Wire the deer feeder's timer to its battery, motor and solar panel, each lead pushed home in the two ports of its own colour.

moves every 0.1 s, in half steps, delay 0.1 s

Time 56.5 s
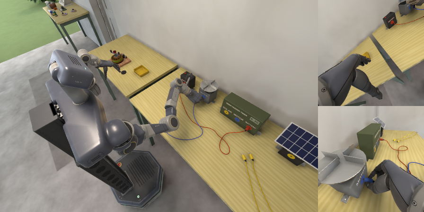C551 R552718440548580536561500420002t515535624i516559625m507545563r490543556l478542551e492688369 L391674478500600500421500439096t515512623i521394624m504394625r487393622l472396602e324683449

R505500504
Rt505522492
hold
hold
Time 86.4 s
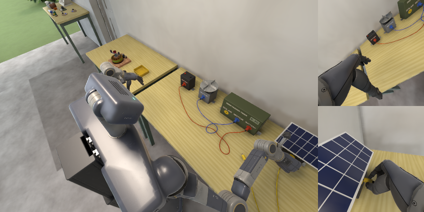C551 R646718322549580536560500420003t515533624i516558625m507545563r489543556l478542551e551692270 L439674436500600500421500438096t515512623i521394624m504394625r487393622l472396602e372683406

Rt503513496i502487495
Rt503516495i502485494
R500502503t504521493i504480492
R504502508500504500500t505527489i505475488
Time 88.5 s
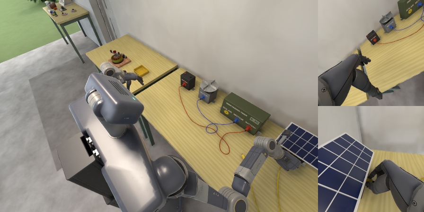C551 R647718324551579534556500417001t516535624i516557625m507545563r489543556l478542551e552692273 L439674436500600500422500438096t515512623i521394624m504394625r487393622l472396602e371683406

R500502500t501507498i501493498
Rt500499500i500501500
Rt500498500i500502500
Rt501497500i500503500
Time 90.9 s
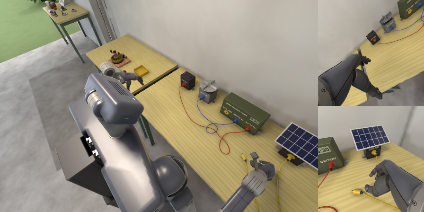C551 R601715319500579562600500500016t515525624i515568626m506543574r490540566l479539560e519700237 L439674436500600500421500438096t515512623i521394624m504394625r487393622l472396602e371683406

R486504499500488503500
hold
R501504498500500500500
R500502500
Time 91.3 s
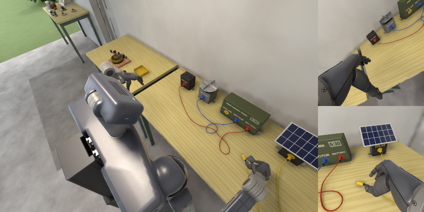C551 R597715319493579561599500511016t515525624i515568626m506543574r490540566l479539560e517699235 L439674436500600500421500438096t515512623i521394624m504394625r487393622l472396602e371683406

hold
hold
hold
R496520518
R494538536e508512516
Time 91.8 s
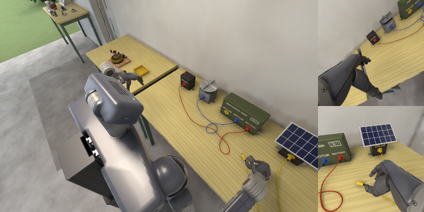C551 R597715320493579561599500511016t515525624i515568626m506543574r490540566l479539560e517699235 L439674436500600500421500438096t515512623i521394624m504394625r487393622l472396602e371683406

R495546542500498500500e507514521
R495546535
R495540522
R497532510
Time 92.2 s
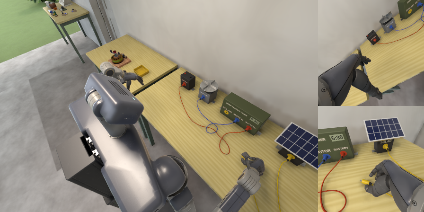C551 R596724328492579561599500512016t515525624i515568626m506543574r490540566l479539560e517702240 L439674436500600500421500438096t515512623i521394624m504394625r487393622l472396602e372683406

R499518504
hold
hold
Ri500499500
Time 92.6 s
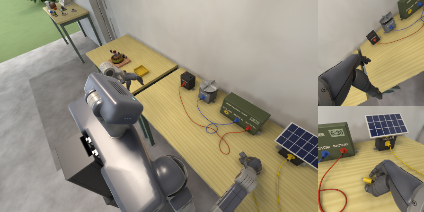C551 R595728329493579561599500512015t515525624i515568626m506543574r490540566l479539560e517704242 L439674436500600500421500438096t515512623i521394624m504394625r487393622l472396602e372683406

Rt499504500i500495500
Rt499505500i500494500
R499504502i500494500
Rt499505500i500493500
R500504500t500505500i501493500
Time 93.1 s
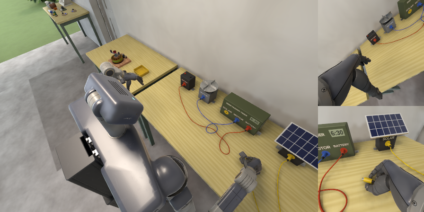C551 R595728329493579561599500512009t516529625i515563626m506543574r490540566l479539560e517704242 L439674436500600500421500438096t515512623i521394624m504394625r487393622l472396602e372683406

Rt499505500i501493500
Rt499506500i501492500
Rt500505498i501494498
Rt500512496i502487495m500500497r500500498l500501498
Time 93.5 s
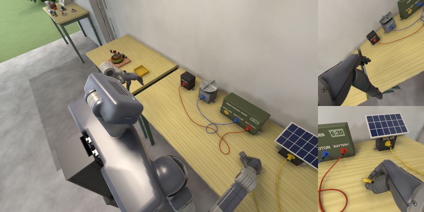C551 R595728329493578562599500512004t516532625i516558627m506543574r490540566l479539560e517704242 L439674436500600500421500438096t515512623i521394624m504394625r487393622l472396602e372683406

Rt501519492i503481491r500500497l501500497
Rt501520493m500500497l501501497
R500500500t501521493i503482493m500500497r500500497l501501497
R500486503m500500497r500500497
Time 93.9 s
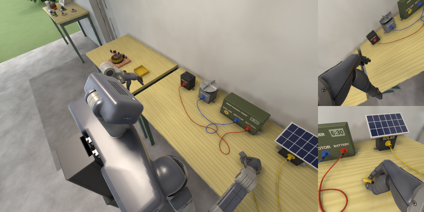C551 R595728330492579561599500512003t516532624i516556625m506543571r490540563l479539557e517704242 L439674436500600500421500438096t515512623i521394624m504394625r487393622l472396602e371683406

R497468510498504499500t501518494i503484494m500500497l500500498
R490454525498514499500t501511497i502488496m500500497r500501497l500500498
R484450543500524500500t501509498i502490497m500500497l500500498e526510531
R473462566499534502500m500500497r500501497l500501498
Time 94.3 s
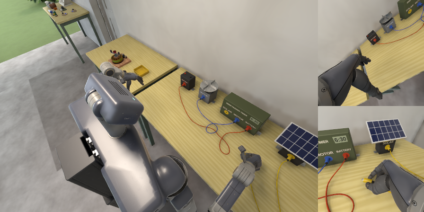C551 R594720334497579561600500505003t515533624i516557626m506544567r490541560l479540554e519705244 L439674436500600500421500438096t515512623i521394624m504394625r487393622l472396602e372683406

R467480584499540502500t502512497i502488496m500500497r500501497l500501498
R464494594500544500500t502514496i502487495e540528598
R463500595500544500500t502516495i502485494m500501498r500501498l500501499e552510602
R462502593501544498500t502518494i502483493r500501499e564492607
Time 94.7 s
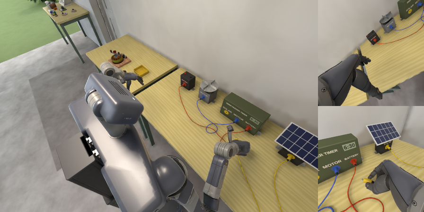C551 R588716352515580559597501475003t515532625i516557626m506544564r490542557l478541552e527710260 L439674436500600500421500438096t515512623i521394624m504394625r487393622l472396602e371683406

R464504591500544497500t502517494i502484494e565480618
R465504592500542500500t503519493i503483493e554474632
R467504596500542500500t503520493i504481492e536468641
R474506597500540500500e518460645
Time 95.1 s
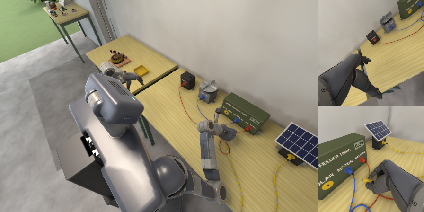C551 R581717372533580550583500444003t515533624i516557626m506545563r490543556l478542551e539707285 L439674436500600500421500438096t515512623i521394624m504394625r487393622l472396602e371683406

R481506598500540500500e502452642
R492508588500534500500i498481491
R501508572500526500500t507519493i497481491
R505508552502514501500
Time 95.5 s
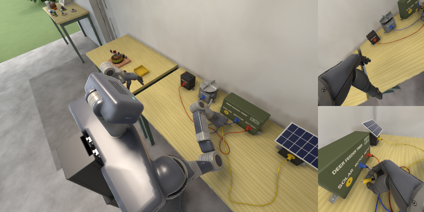C551 R579718392546580538564500423000t512535624i525555625m506545563r490543556l478542551e541697316 L439674436500600500421500438096t515512623i521394624m504394625r487393622l472396602e371683406

R505506535502504501500t511519493i494481491
R503504515t505514495i490488495
R502502504500500500500t504509498i491491497m500500499
Rt503507498i499490496
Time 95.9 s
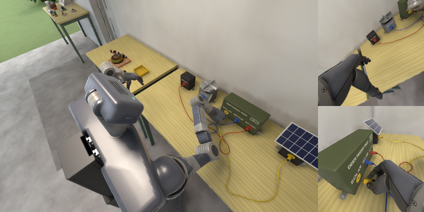C551 R580719399548580537561500420002t512534624i518557626m506545563r490543556l478542551e538692326 L439674436500600500421500438096t515512623i521394624m504394625r487393622l472396602e371683406

R500500497t501508498
Rt500509498i502489496
hold
hold
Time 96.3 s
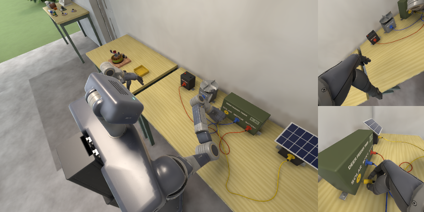C551 R580719399548580536561500420003t510532624i517556625m506545562r490543556l478542551e538692326 L439674436500600500421500438096t515512623i521394624m504394625r487393622l472396602e371683406

hold
hold
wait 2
R501502496
hold
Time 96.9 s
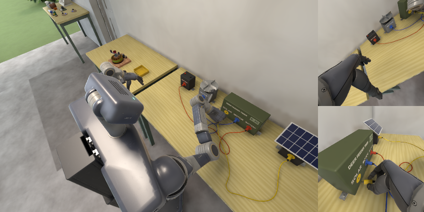C551 R580719399548580536561500420003t509532624i517555625m506545562r490543556l478542551e538692326 L439674436500600500421500438096t515512623i521394624m504394625r487393622l472396602e371683406

R500500497
hold
R497500498
R484500485
R465502470501500498500
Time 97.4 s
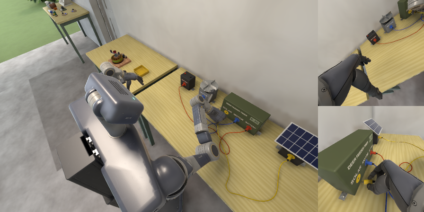C551 R580719398548580536561500420003t509532624i517555625m506545562r490543556l478542551e538692326 L439674436500600500421500438096t515512623i521394624m504394625r487393622l472396602e371683406

R450502457
R440502450501500498500t502511497m500500501e496530466
R442506454t501513496i501488496e486534469
R450510463501500498500t502515495i502486495e441560478
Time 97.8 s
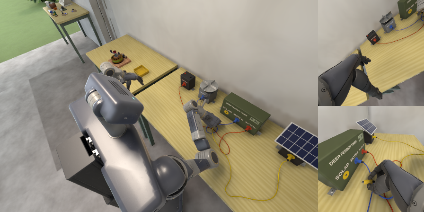C551 R569719389548579537561500421003t509532624i517555625m506545563r490543556l478542551e537698319 L439674436500600500421500438096t515512623i521394624m504394625r487393622l472396602e371683406

R458514466t502516495i502484494e417568480
R466528468t503517494i503482492e435550476
R476536476t504515496i503485494e462530477
R488534486t506513497i503487495m500500499
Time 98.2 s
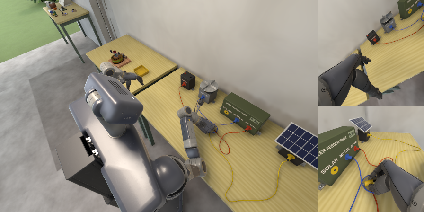C551 R560723382549579538561500421001t504533623i516553625m506545563r490543556l478542551e524711314 L439674436500600500421500438096t515512623i521394624m504394625r487393622l472396602e372683406

R497528495t508508499i501493498
R498516499i499495498
R498510499t511511498i499492497
R500508500500500500500t509513497i501488495
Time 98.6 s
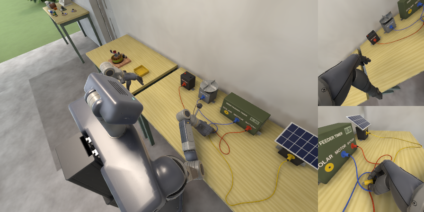C551 R559727381549578538561500420002t507533624i517555626m506545562r490543556l478542551e521713311 L439674436500600500421500438096t515512623i521394624m504394625r487393622l472396602e372683406

Rt508515496i502485495
R500502500t506518495i503483494
hold
hold
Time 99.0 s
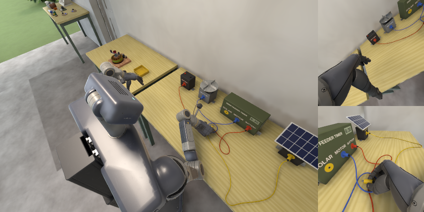C551 R559727381550578538560500420002t512533624i516556626m506545562r490543556l478542551e521713311 L439674436500600500421500438096t515512623i521394624m504394625r487393622l472396602e372683406

hold
R500502497500500500500
hold
R500502500
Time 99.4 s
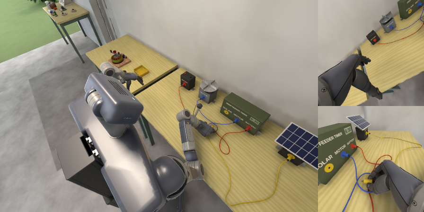C551 R559727381550578538560500420002t512533624i516556626m506545562r490543556l478542551e521713311 L439674436500600500421500438096t515512623i521394624m504394625r487393622l472396602e372683406

hold
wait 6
Rt504513496i502487495
Rt501504499i500496499
Rt500499500i500501500
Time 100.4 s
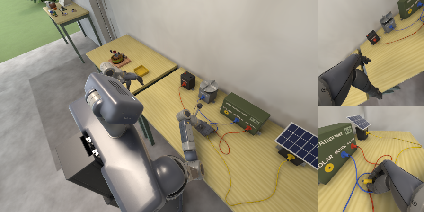C551 R559727381550578538560500420002t512533624i516556626m506545562r490543556l478542551e521713311 L439674436500600500421500438096t515512623i521394624m504394625r487393622l472396602e371683406

Rt500498500i500502500
Rt500497500i500503500
Rt500496500i499504500
Rt502492500i499512499m500499505r500500503l501498502
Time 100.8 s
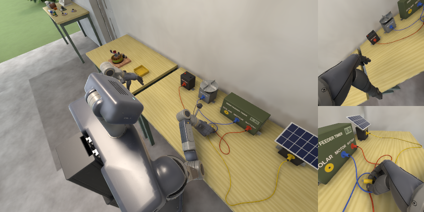C551 R559727381550578538560500420006t511531625i516558626m506545562r490543556l478542551e521713311 L439674436500600500421500438096t515512623i521394624m504394625r487393622l472396602e371683406

R500500497t503495500i499510499m500499504r500499504l500499503
Rt503498500i499506499m500499508r500498507l501498506
Rm500500504r500499504l500500504
Ri500499500m500500506r500501503l500500502
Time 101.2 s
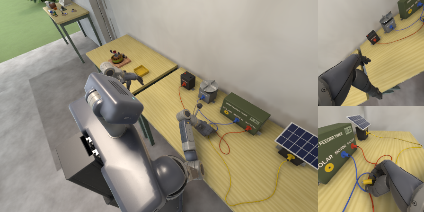C551 R559727381549578538560500420017t514525625i515569626m506543567r490542560l478540554e521713311 L439674436500600500421500438096t515512623i521394624m504394625r487393622l472396602e371683406

Rm500500505r500500502l500500502
Rm500499503
Rm500500502
Rr500500502l501500501
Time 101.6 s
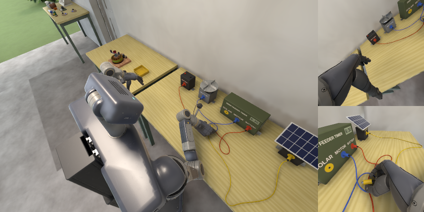C551 R559727381549578538560500420015t514525625i515568626m507543574r490541564l478540558e521713311 L439674436500600500421500438096t515512623i521394624m504394625r487393622l472396602e371683406

R498498499r500500502
R496486499r500499501
R490472497r500499501l500499501e494498511
R477464490e456514511
R466464478499500502500e423526508
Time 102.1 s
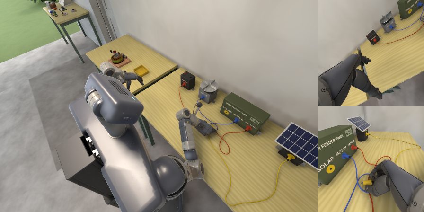C551 R558723381550578538560500420015t514525625i515568626m507543574r490540566l479539559e520713312 L439674436500600500421500438096t515512623i521394624m504394625r487393622l472396602e371683406

R467474474e425522502
R475484477500500500500e444514499
R486494486e470508499
hold
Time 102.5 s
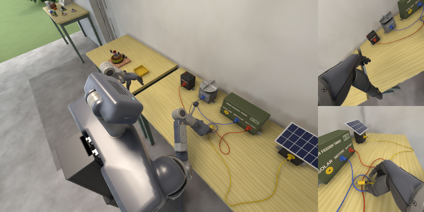C551 R552717377548579537561500421015t514525625i515568626m507543574r490540566l479539560e506717313 L439674436500600500421500438096t515512623i521394624m504394625r487393622l472396602e371683406

hold
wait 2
R501500498
R504496495500498500500
R506488492502494501500e511500493
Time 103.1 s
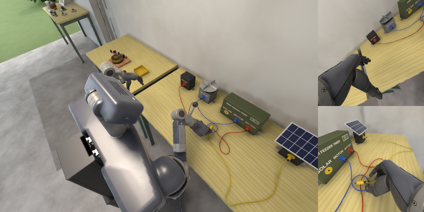C551 R551716376549579537561500421015t514525625i515568626m507543574r490540566l479539560e505718313 L439674436500600500421500438096t515512623i521394624m504394625r487393622l472396602e371683406

R510482487503490500500e520500488
R514476483503488500500e526500483
R512472479503484500500e530500478
R508470473502480501500e532500472
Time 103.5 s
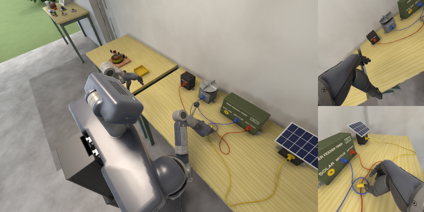C551 R553712374546578542566501425015t514525625i515568626m507543574r490540566l479539560e508718310 L439674436500600500421500438096t515512623i521394624m504394625r487393622l472396602e372683406

R505470471502478501500e530500468
R501470470501476498500e529500467
R494474469498476499500e526500464
R489480469498476499500e522500466
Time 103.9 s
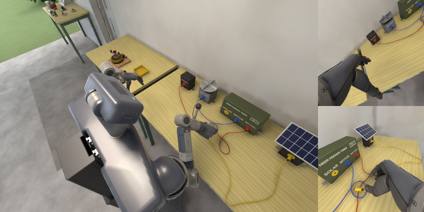C551 R554705369538578550578502437015t514525625i515568626m507543574r490540566l479539560e515718303 L439674436500600500421500438096t515512623i521394624m504394625r487393622l472396602e372683406

R488484473498478499500e516500470
R487488477498482499500e513500477
R490492484498488499500e510498485
R493498489497494500500e506498492
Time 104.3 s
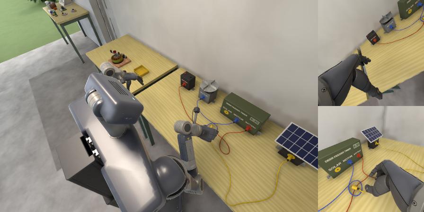C551 R551701363530578554587501451015t514525625i515568626m507543574r490540566l479539560e518718296 L439674436500600500421500438096t515512623i521394624m504394625r487393622l472396602e371683406

hold
R500500497
hold
hold
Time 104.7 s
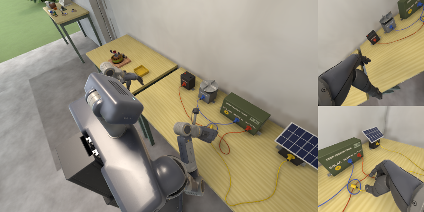C551 R550700362529579554588500453015t514525625i515568626m507543574r490540566l479539560e519718295 L439674436500600500421500438096t515512623i521394624m504394625r487393622l472396602e372683406

R506520512
R513540526501498498500
R520554533
R520558536
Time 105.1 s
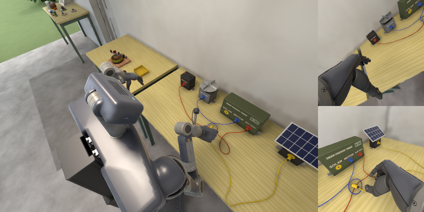C551 R552704365529579554589500453015t514525625i515568626m507543574r490540566l479539560e517719294 L439674436500600500421500438096t515512623i521394624m504394625r487393622l472396602e372683406

R518550532
R514536524
R507520511
R502508501
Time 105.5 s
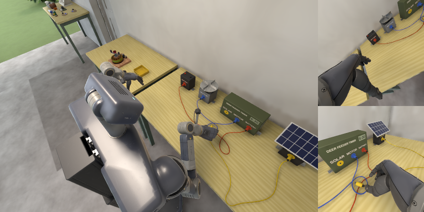C551 R556715372529579554589500454015t514525625i515568626m507543574r490540566l479539560e515720293 L439674436500600500421500438096t515512623i521394624m504394625r487393622l472396602e372683406

hold
hold
hold
R505518517502504501500
R510534533502506501500
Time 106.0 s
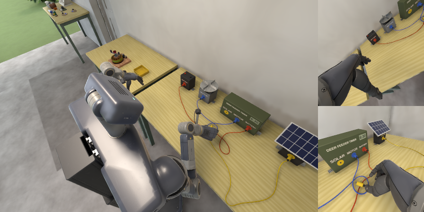C551 R556716373529579555589500454015t514525625i515568626m507543574r490540566l479539560e514720292 L439674436500600500421500438096t515512623i521394624m504394625r487393622l472396602e372683406

R513544536500506500500
R510546529500506500500e514494511
R506538518
R505530507
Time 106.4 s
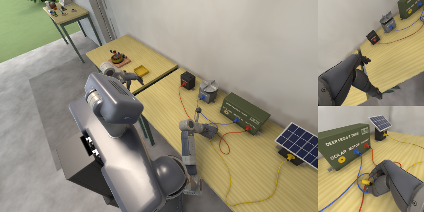C551 R559724380531579553586500450015t514525625i515568626m507543574r490540566l479539560e517719296 L439674436500600500421500438096t515512623i521394624m504394625r487393622l472396602e372683406

R502516501
hold
R500506500t500501500
hold
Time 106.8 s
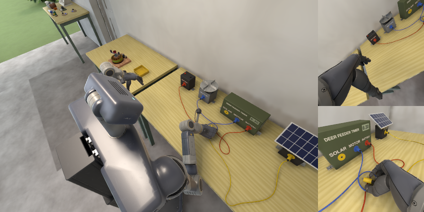C551 R559728381531578554586500449015t515525625i515568625m507543574r490540566l479539560e517719296 L439674436500600500421500438096t515512623i521394624m504394625r487393622l472396602e372683406

Rt500505500i499496500
R500506500t500506500i500495500
R502508501t500507500i500494500
Rt500507499i500493499
Rt500506500i500493500
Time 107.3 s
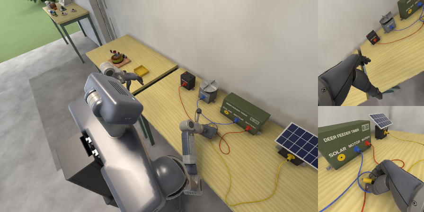C551 R560728381532578553586500449009t515531625i515565626m507543574r490540566l479539560e517719296 L439674436500600500421500438096t515512623i521394624m504394625r487393622l472396602e372683406

R498508503t500505500i500498500
Rt500504500i500498499
Rt500505500
R498508503t500503499i501492498
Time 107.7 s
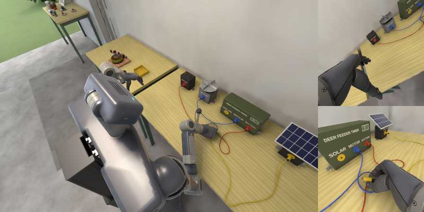C551 R560728381532578553586500449003t515536625i515565626m507543574r490540566l479539560e517719296 L439674436500600500421500438096t515512623i521394624m504394625r487393622l472396602e372683406

Rt500509497i502485497m500500498r500500498l500501498
Rt501515494i503478494m500500497r500500497l501500497
Rt502517493i504477492m500500497l501501497
Rt502517493m500500497r500500497l501501497
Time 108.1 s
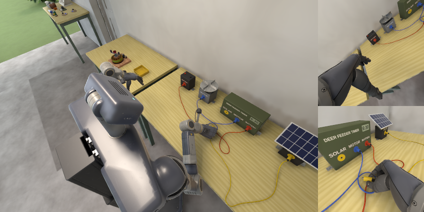C551 R560728381532578553586500449000t515538624i515563626m507543572r490540564l479539558e517719296 L439674436500600500421500438096t515512623i521394624m504394625r487393622l472396602e372683406

Rm500500497r500500497
Rm500500497r500500497l500500498
Rm500500497r500500497l500500498
hold
Rm500500497r500501497l500501498
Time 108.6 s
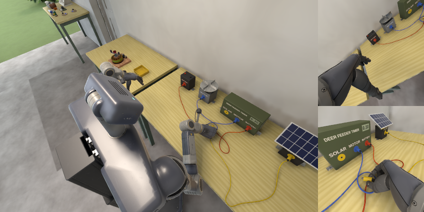C551 R560728381532578553586500449000t515538624i516562626m507543567r491540560l479540554e517719296 L439674436500600500421500438096t515512623i521394624m504394625r487393622l472396602e371683406

hold
Rm500500497l500501498
Rm500501498r499501498
R499494504
R502476507500500503500
R513454513500512500500
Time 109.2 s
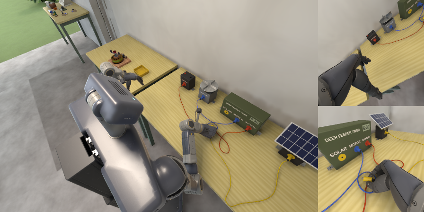C551 R560727382531579553586500449000t515538624i516562626m507544564r490541556l478541551e518718296 L439674436500600500421500438096t515512623i521394624m504394625r487393622l472396602e371683406

R518440522500524500500m500501499r500502499
R533456542500536500500i503480493
R550488560503544500500t501511496i502485495l500501499
R554506561503540500500t501508498i501489497
